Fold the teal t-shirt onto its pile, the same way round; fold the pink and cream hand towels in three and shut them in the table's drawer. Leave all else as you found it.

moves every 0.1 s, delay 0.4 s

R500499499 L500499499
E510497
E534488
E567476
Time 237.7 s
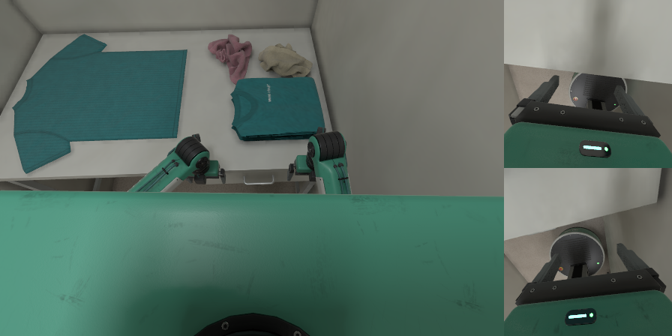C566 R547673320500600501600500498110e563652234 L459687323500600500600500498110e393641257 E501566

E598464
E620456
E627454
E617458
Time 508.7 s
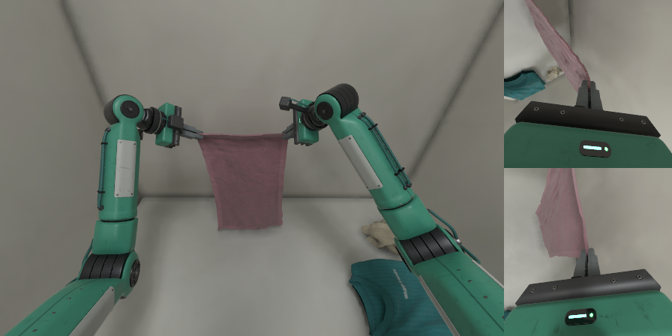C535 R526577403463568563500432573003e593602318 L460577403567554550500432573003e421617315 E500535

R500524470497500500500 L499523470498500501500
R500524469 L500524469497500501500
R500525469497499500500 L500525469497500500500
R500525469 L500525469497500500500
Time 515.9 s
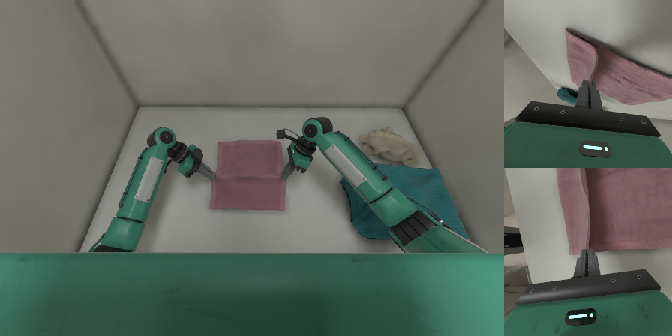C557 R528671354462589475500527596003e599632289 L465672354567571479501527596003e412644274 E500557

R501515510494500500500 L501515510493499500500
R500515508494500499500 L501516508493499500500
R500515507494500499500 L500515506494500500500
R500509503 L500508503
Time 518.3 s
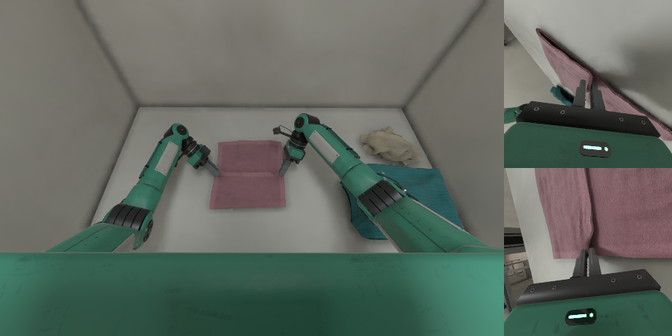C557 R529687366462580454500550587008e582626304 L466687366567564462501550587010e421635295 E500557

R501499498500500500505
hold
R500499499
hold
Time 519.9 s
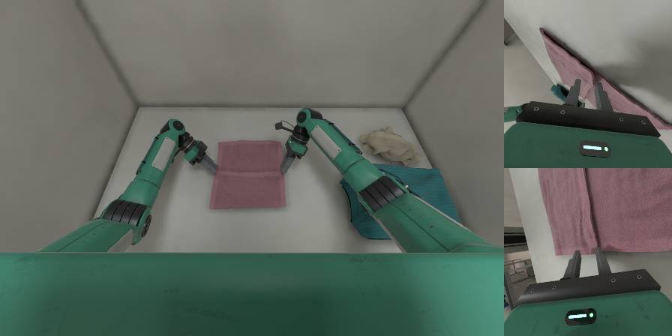C557 R531682369462580454500550586029e582624306 L463684369567564462501550586028e420633297 E500557

R502487514508499494500 L498488513508503511500
R502488515509498494500 L498489513509503512500
R501489516509498494503 L499489515509503512503
R500489516509499494500 L499490516508503512500
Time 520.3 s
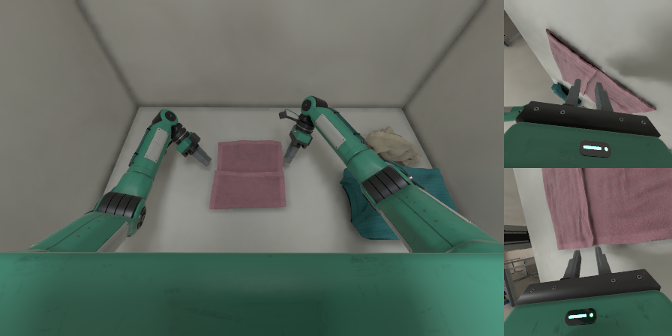C557 R535675375464582455500548588029e583619310 L457677374564567463500548588028e417630301 E500557

R499489517509499494500 L500489516508503512500
R499490518508498494500 L501488517508503512500
R499490518508498494500 L502489518508503511500
R498490518509498493500 L503489520509504511500
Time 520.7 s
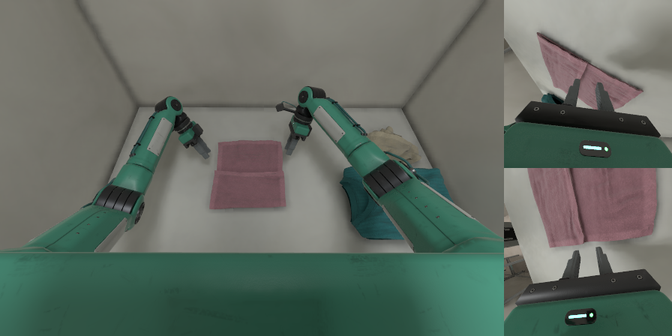C557 R535670382473590466502536593032e584616313 L456673381550581470497536593031e416627304 E500557

R497490519509498493503 L505490520509504512503
R496491520509499494500 L507489520508503512500
R495492521509499494500 L508489522508503512500
R493492521509498494500 L511489523509503512500
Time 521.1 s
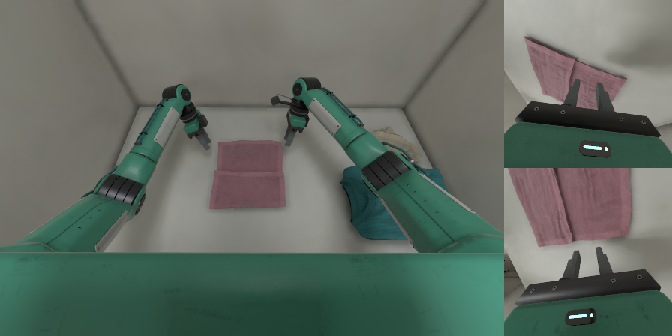C557 R535666389481595475503526597032e582612317 L457669388535591477496526596031e417623309 E500557

R492492522509498494500 L513489523509503512500
R491493522509498494500 L515489524509503512500
R493495517507499495500 L512491519507503509500
R496497507 L506494508
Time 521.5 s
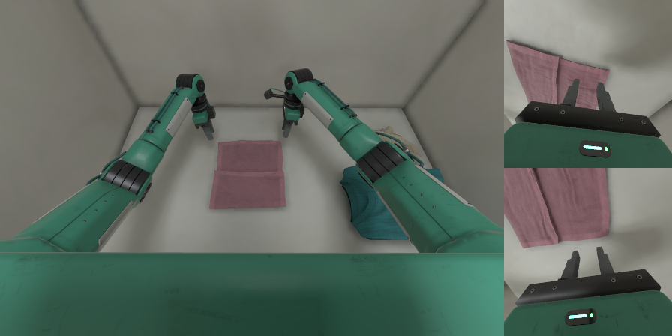C557 R533662400492599489502511599035e578607320 L460664399515598489498511599034e422617315 E500557

hold
hold
L500499498
hold
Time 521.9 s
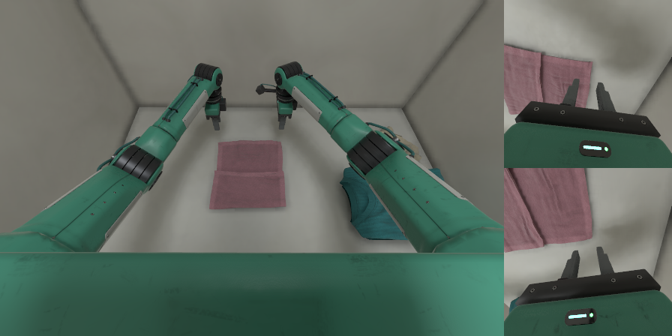C557 R529660408500600500501500600035e572603324 L465661408500600500501500600034e429610321 E500557

hold
R500500498 L501499498
hold
hold
R501498498
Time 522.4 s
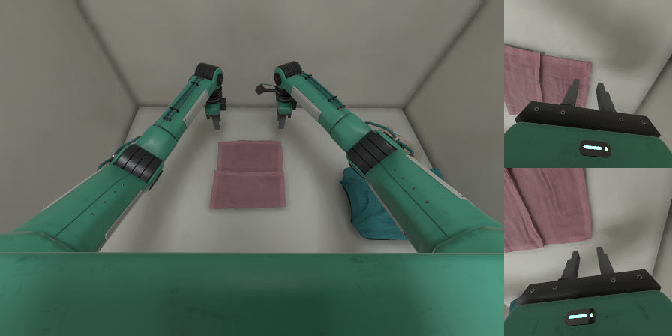C557 R529660408500600500501500600035e572602324 L466661408500600500501500600034e430610321 E500557

hold
R500499498
R500504499e496501503 L500503498e501500504
R500511499e496509503 L500511498e501507504
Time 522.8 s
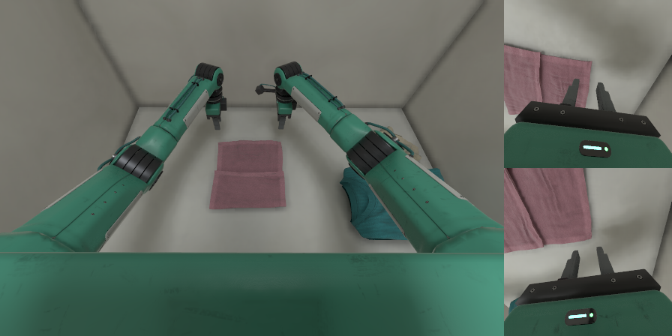C557 R529661408500600500501500600035e572603324 L466661408500600500501500600034e430610321 E500557

R500518499e495516502 L499519499e503515503
R500524499e494519501 L499524499e504518502
R500523498e495519501 L500523499e504517502
R500519498e496518501 L500519498e504516503
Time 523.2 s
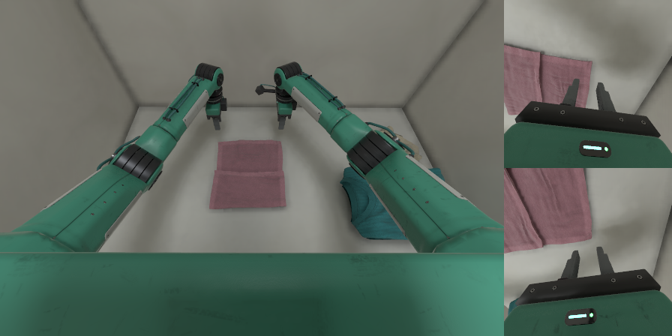C557 R529661408500600500501500600035e572602325 L466661408500600500501500600034e430609321 E500557

R500516498e496517502 L500516498e503516503
R500518498e496517502 L500518498e503517503
R500516499e496517502 L500516499e503516503
R500510499e497515503 L500511499e503514503
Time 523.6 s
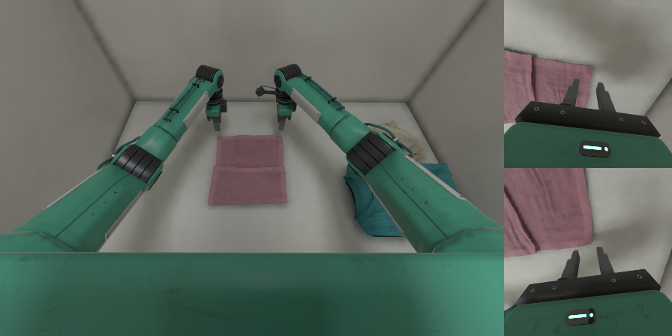C557 R529662408500600500501500600035e571602324 L466663408500600500501500600034e430609321 E500557

hold
hold
hold
hold
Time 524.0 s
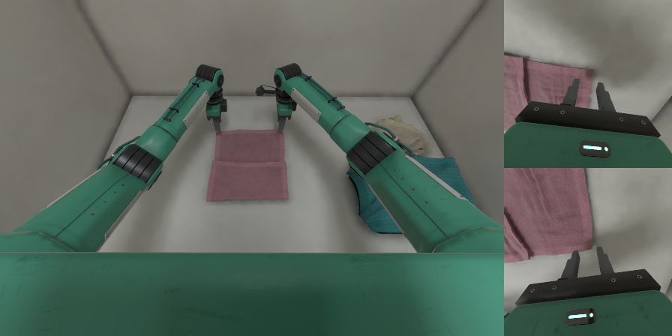C557 R529662408500600500501500600035e572603324 L466662408500600500501500600034e430610321 E500557

hold
R501510496 L499508496
R501519493 L498517493
R501520493 L498519492
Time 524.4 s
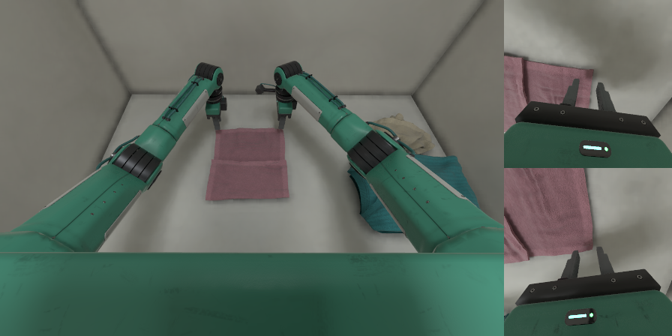C557 R529660408500600500501500600035e572602325 L466661408500600500501500600034e429610321 E500557

R500516495 L499516494
R500514497 L499514497
R500512498 L500512498
R500509499 L500509499
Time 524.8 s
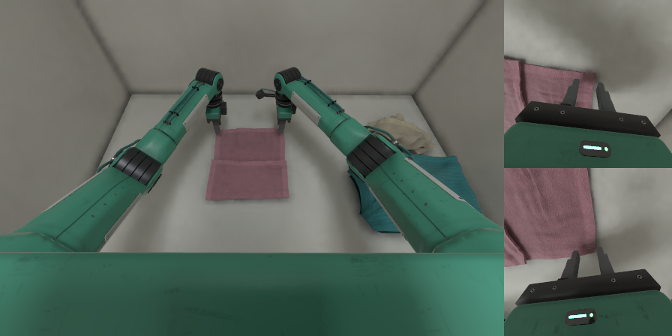C557 R529666407500600500501500600035e572604323 L465666406500600500501500600034e429611320 E500557

R500506499 L500506498
hold
hold
hold
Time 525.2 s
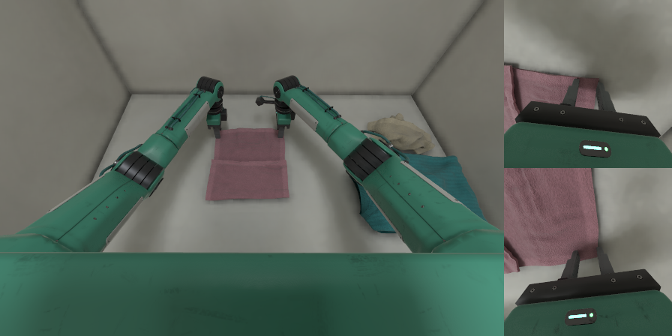C557 R529672406500600500501500600035e571606322 L465672406500600500501500600034e430614319 E500557

R500502498500500500492 L500502499500499501492
hold
L500502499500500500490
hold
L500502499500500500509
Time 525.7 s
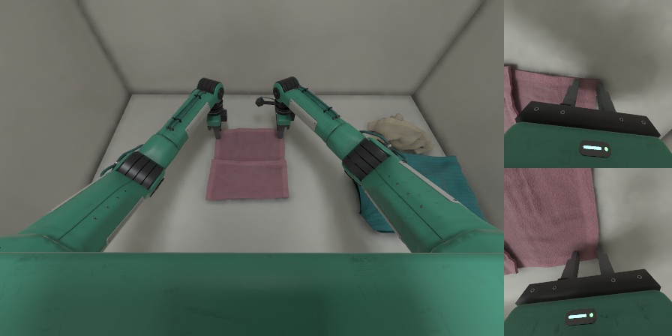C557 R529672407500600500501500600035e570606323 L465672406500600500501500600034e430614319 E500557

hold
hold
hold
R500502499500500500493 L500502498500500500490
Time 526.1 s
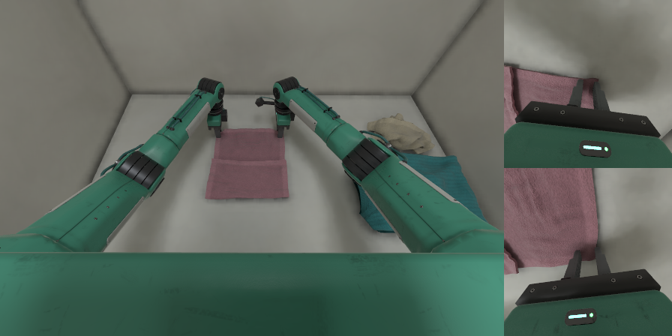C557 R529672407500600500500500600027e570607323 L465672406500600500501500600020e430614319 E500557

L500502498500500500490
R501502498500500500490
R501502498
R501502498500500500509
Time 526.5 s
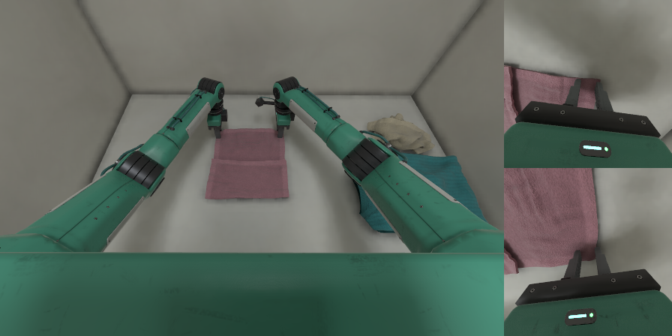C557 R529672407500600500500500600027e570607323 L465672406500600500501500600028e430613319 E500557

hold
hold
L499502498500500500503
R501502498500501499490 L499502498500500500493
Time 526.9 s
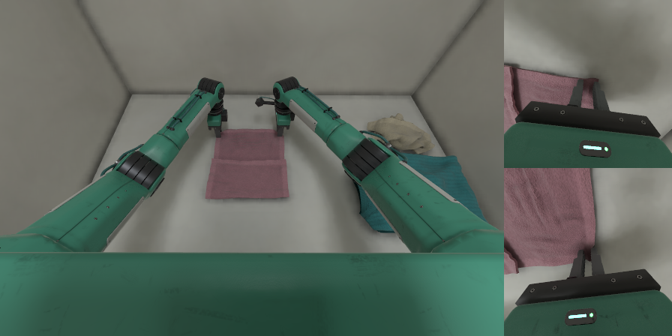C557 R529672407500600500500500600013e570607323 L465672406500600500501500600019e430614319 E500557

R501502498500501499490 L500502498500500500490
R500502498500500500500
hold
hold
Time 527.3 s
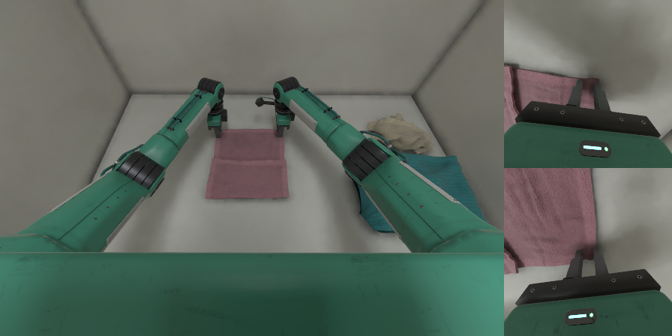C557 R529672407500600500500500600020e570607323 L465672406500600500501500600020e430614319 E500557

R500502498500500500496 L500502499500500500496
L500502498
hold
R501502498
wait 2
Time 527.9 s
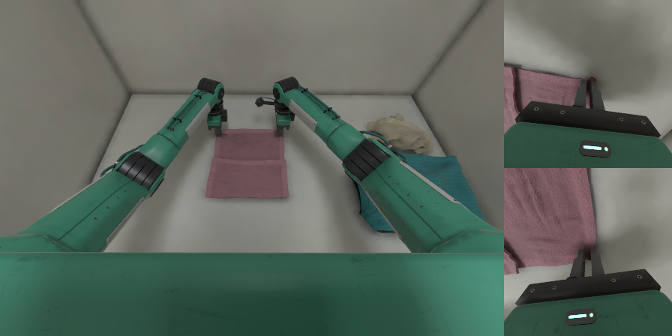C557 R529672407500600501501499600013e570607323 L465672406500600500501500600008e430614319 E500557

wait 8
R501502497
hold
hold
hold
hold
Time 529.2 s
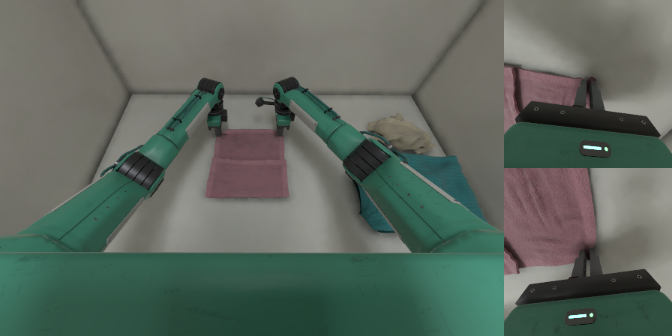C557 R529672406500600501501499600008e570607322 L465672406500600500501500600007e430614319 E500557

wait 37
R501492496 L499492496
R501482494 L499481493
R500475491499500500495 L500475491500500500495
R500474488 L500474489
R500476487500500500500 L500476487e491499499
R501478485 L500477485e490500498
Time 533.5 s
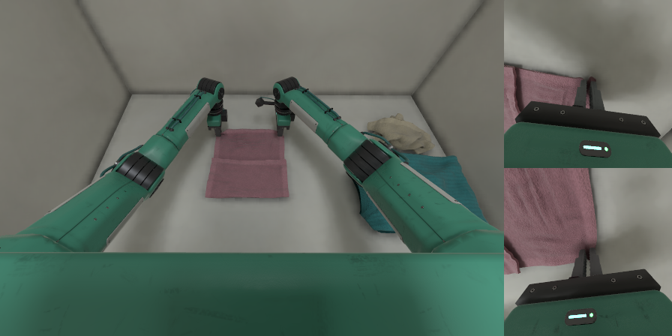C557 R529671406500600501501499600007e571607322 L465671405500600500501500600007e429614318 E500557

R500477483502500500500 L500477483502500500500e488505494
R500476480505500500500 L500476480504500500500
R500475475506500500500 L500475475506500500500
R500477471506500500500 L501477471506500500500
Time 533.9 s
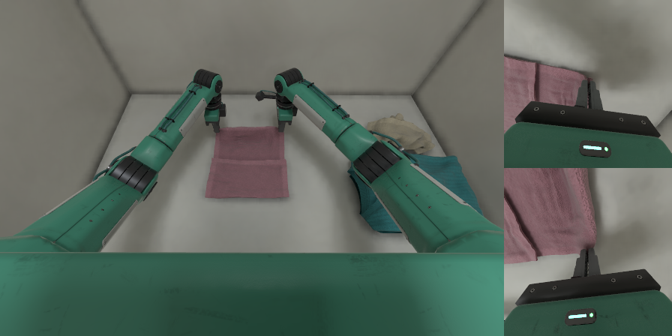C557 R529661401500600500501500600004e577607321 L465661401500600500501500600003e425616317 E500557

R500482469506500500500 L500482469506499500500
R500488469506500500500 L499488469506499500500
R500494469506500500500 L500495469507500500500
R500499468508500500500 L500499469508500500500e483514477
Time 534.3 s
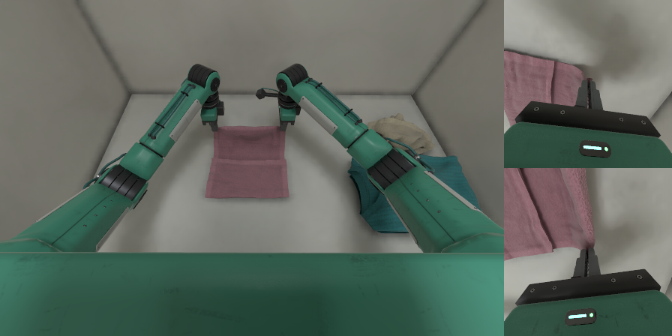C557 R529651393500600507501493600004e586610316 L465651392500600506501494600003e418620312 E500557

R500502467509500500500 L500502468509500500500e482513475
R500504467509500500500 L499503467509500500500
R500505469509500500500 L500504468509500500500
R500506471509500500500 L500505471509500500500
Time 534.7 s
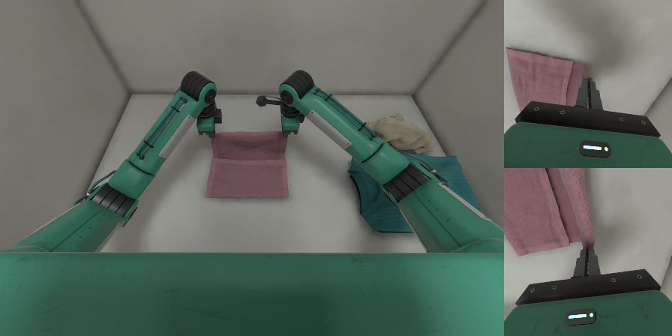C557 R529645380500599516501484599004e595615309 L465645379500599516500484599003e411627303 E500557

R500507475508500500500 L499508475508500501500
R500510477507500500500 L499511477508500501500
R499513479508500500500 L499513478508500500500
R499516479508500499500 L499515480508500500500e485505475
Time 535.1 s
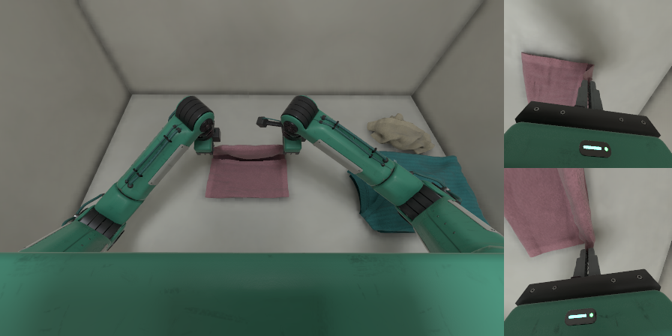C557 R529647366500595530501470595004e603620300 L465647366500595530500470595003e403633291 E500557

R500516481508500499500 L499516481508500500500
R500517483508500500500 L499517483508500500500
R500517485507500500500 L499517484507501500500
R500516486507500500500 L500516485507501500500
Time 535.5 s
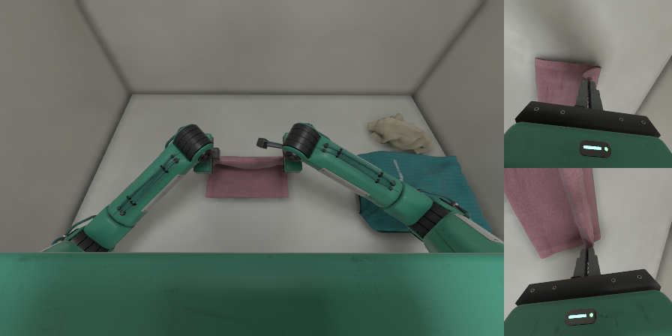C557 R529652356500591541501459591004e608624291 L465652356500591541500459591003e398637279 E500557

R500516487507500500500 L499516487507500500500
R500515488507500500500 L499515489507500500500
R500510493 L499510493
L500503497
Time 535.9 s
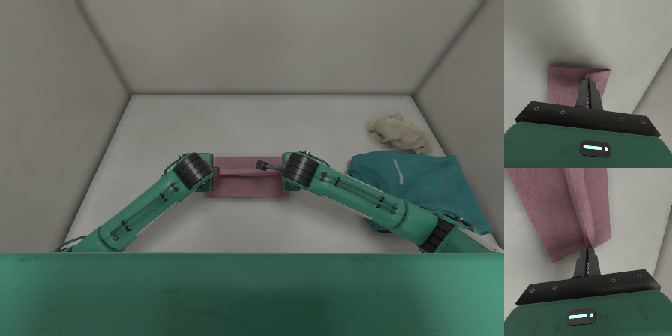C557 R529659349501586551501449586004e612628283 L464659349500586551501449586003e392639268 E500557

hold
R500499499
hold
R500499498501500500500
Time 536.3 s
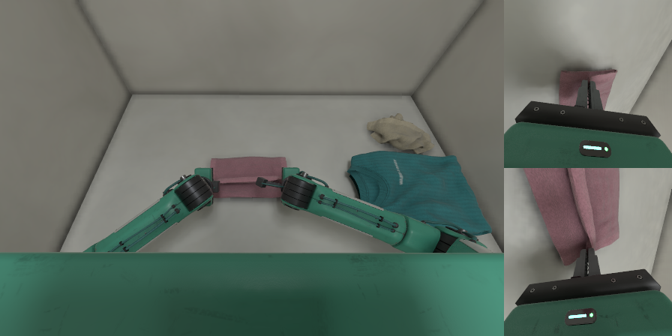C557 R529665345501581559501441581004e614630277 L464665345500581559501441581003e389640260 E500557

L499499499
L499499500
hold
hold
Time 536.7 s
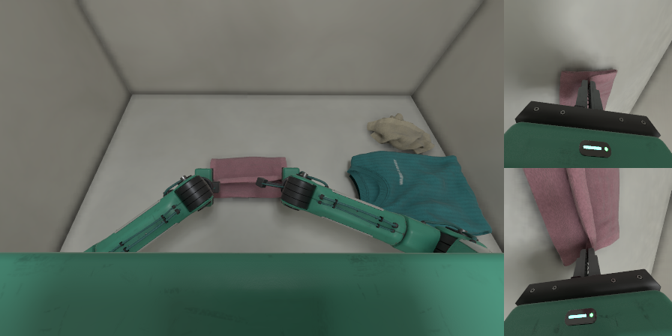C557 R529666345501581558501442581004e613630277 L464665344500581558501442581003e389640259 E500557

hold
R501500494 L500500492e497499498
R501500488 L499500486e495499494
R500500485 L499500485e496499492
